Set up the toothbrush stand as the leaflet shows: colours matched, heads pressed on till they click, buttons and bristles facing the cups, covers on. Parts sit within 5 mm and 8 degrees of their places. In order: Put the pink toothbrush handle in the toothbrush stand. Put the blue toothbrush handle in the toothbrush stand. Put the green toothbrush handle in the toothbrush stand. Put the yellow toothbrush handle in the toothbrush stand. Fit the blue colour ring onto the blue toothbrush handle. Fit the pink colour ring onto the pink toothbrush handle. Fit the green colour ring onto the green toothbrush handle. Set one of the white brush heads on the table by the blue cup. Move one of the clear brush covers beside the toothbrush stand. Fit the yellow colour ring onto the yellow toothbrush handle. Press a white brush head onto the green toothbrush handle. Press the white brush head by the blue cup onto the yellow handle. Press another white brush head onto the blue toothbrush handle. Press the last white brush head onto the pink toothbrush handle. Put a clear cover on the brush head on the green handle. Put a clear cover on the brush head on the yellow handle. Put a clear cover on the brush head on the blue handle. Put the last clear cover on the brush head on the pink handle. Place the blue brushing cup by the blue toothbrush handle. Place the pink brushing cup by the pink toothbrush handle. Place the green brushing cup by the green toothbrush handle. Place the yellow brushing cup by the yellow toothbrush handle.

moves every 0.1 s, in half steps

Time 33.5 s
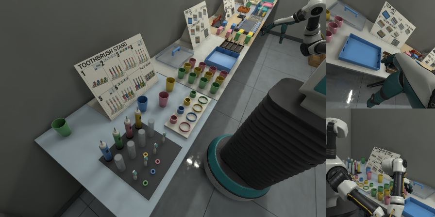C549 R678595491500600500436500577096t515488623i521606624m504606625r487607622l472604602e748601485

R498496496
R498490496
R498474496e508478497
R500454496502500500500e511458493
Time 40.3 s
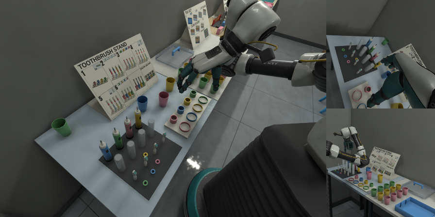C549 R534581346500600499401500489096t515488623i522605624m504606625r487599622l472602603e579588399

Ri502500500m502500500r502437467l506446496
Rr503450448l507440468
Rl505463455
Rl501490465
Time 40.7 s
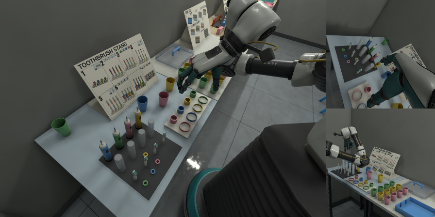C549 R534581346500600499401500489096t515488623i523606624m506606625r490539572l479538570e579588399

Rl500500486
Rr500501495l500501494
hold
R503498496
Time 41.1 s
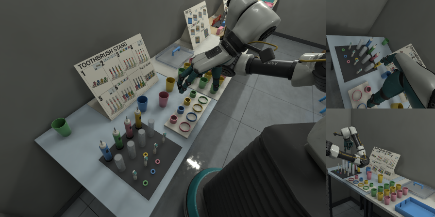C549 R534581346500600499401500489096t515488623i523606624m506606625r490540567l479539560e579588399

R503498496497502499500
R504500494496502497500
R505500493494502496500
R506502490493504495500
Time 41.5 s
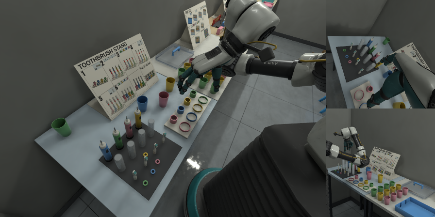C549 R535582345502600497400501490096t515488623i523606624m506606625r490540566l479539560e580588399

R508502489490504494500
R509502487487506493500
R510502488487506491500
R512504487486508489500
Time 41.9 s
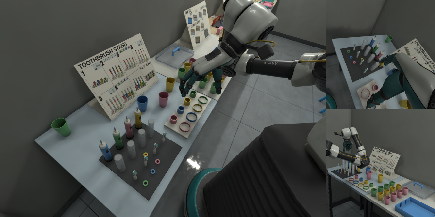C549 R536583343506599489400506494096t515488623i523606624m506606625r490540566l479539560e581589400

R512504485483508488500
R513504482482510487500
R513504482481512485500
R515504481478514482500
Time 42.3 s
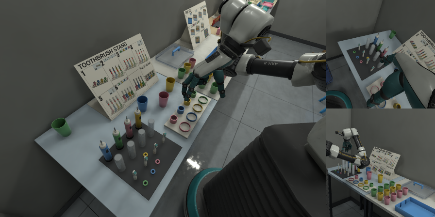C549 R539584340514596476401514500096t515488623i523606624m506606625r490540566l479539560e582589400

R517504480477514480500
R520502481476516479500
R520502481475516477500
R519500479474518475500
